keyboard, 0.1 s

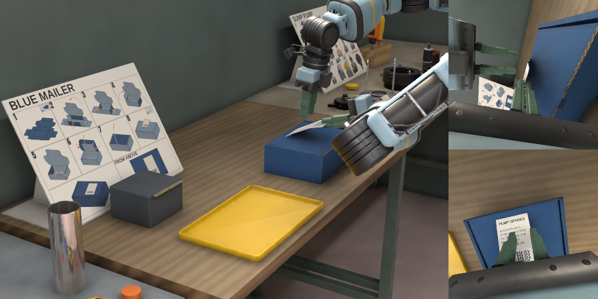R 217 520 1717, -11 99 7, 51 0 86, 26. L 264 535 1663, -83 26 49, 23 96 -13, 0. Base. Camera 1436, 0 34 94, 100 0 0

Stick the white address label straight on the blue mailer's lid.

R> a2 f11 s2 L> d3 f8 s1 x1
